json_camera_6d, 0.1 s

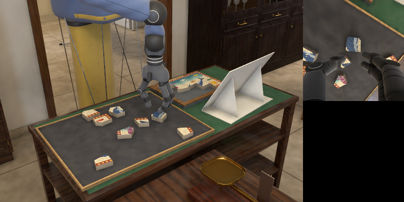R 16 15 1325, 2 89 47, 86 22 -46, 43, tips 0 -33 177, 15 32 178, -15 32 178. Camera 710, -2 -89 -46
{"arm": {"position": [0.016, 0.015, 1.325], "rotation": [0.506, -0.409, 0.759, 0.862, 0.221, -0.456], "gripper": 0.043, "thumb": [0.000, -0.033, 0.177], "index": [0.015, 0.032, 0.178], "middle": [-0.015, 0.032, 0.178]}}

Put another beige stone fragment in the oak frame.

{"arm": {"position": [0.022, 0.020, 1.339], "rotation": [0.513, -0.403, 0.758, 0.858, 0.221, -0.464], "gripper": 0.034, "thumb": [0.000, -0.029, 0.176], "index": [0.015, 0.029, 0.177], "middle": [-0.015, 0.028, 0.177]}}
